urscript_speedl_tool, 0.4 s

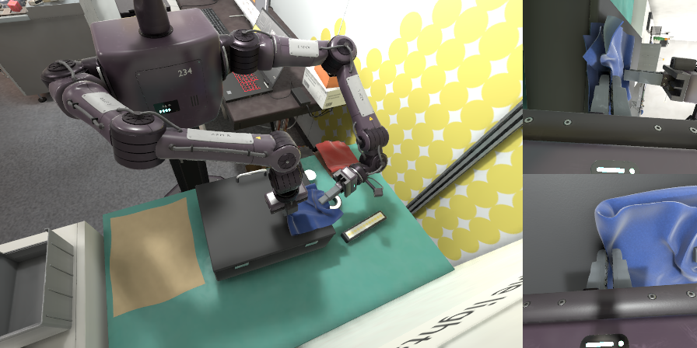R 118 705 362, 16 99 6, 92 -17 36, 6. L 237 704 400, -77 36 -53, -35 -93 -14, 3. Base. Camera 848, 5 82 58, 100 -6 0

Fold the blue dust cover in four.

speedl(in_tool([-0.001, -0.013, -0.010, -0.46, -0.01, 0.00]), a=5) # right
rq_move(255) # right
speedl(in_tool([0.003, 0.000, -0.015, -0.08, -0.02, 0.00]), a=5) # left
rq_move(255) # left
set_base([0.000, 0.000, 0.000])
